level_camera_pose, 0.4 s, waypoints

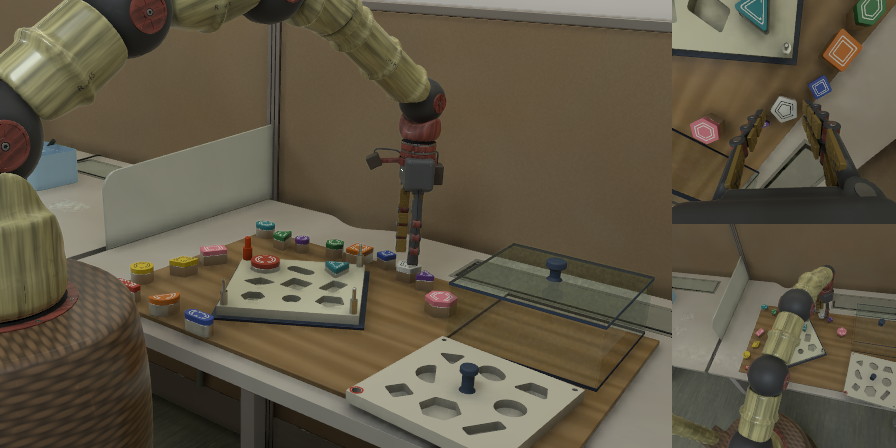R 160 492 1388, -1 100 0, -4 0 100, 59. Base. Camera 564, 1 31 95, 100 -4 0
R540623597499600500496500600059 B500500500

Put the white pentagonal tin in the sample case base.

R540629597500600500496500600059
